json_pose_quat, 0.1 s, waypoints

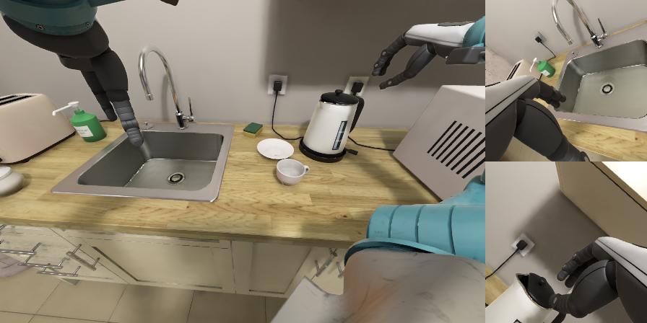R 273 -577 305, 48 -32 -82, 68 -46 57, 22, tips 15 28 124, 21 65 126, 4 66 125. L 467 -72 277, 0 0 -100, -100 0 0, 96, tips 15 12 123, 21 -106 124, 4 -106 125. Camera 172 -56 387, 59 -51 -63, -66 -76 0
{"right": {"position": [0.273, -0.577, 0.305], "rotation": [0.265, 0.843, 0.446, 0.144], "gripper": 0.022, "thumb": [0.015, 0.028, 0.124], "index": [0.021, 0.065, 0.126], "middle": [0.004, 0.066, 0.125]}, "left": {"position": [0.467, -0.072, 0.277], "rotation": [0.000, 0.707, -0.707, 0.000], "gripper": 0.096, "thumb": [0.015, 0.012, 0.123], "index": [0.021, -0.106, 0.124], "middle": [0.004, -0.106, 0.125]}}

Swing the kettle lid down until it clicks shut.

{"done": true}
